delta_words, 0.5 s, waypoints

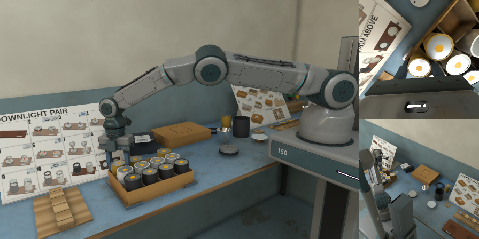R -229 402 823, 1 100 -1, 98 -1 -21, 54. Base. Camera 469, -1 27 96, 100 3 0

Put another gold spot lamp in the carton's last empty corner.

R down 1 tipaway 0 open 24 B500500500
